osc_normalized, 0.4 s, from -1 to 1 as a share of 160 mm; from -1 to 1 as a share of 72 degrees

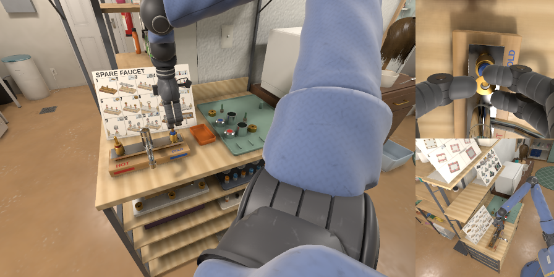R 546 -497 138, 1 1 -100, -84 55 0, 10, tips 0 -20 159, 15 7 160, -15 18 161. Base. Head -56 37. Camera 102 -79 519, 44 -66 -61, -83 -56 0

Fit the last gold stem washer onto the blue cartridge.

[-0.005, -0.001, -0.054, 0.000, 0.000, 0.000, 1.00, 0.000, 0.000, 0.000, 0.000, 0.000, 0.000, 0.000, 0.000, 0.000, 0.000, 0.000, 0.000, 0.000, 0.000]
